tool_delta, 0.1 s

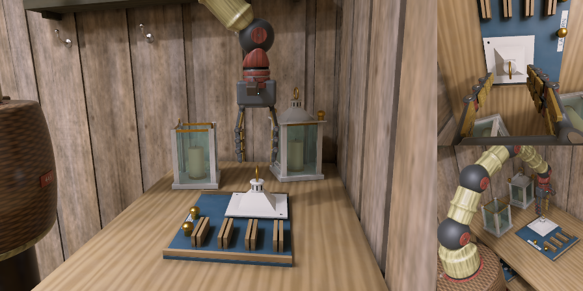R 88 212 820, -1 100 0, -98 -1 18, 65. Base. Camera 365, -1 22 97, 100 4 0

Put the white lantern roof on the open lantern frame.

R500500521 B500500500
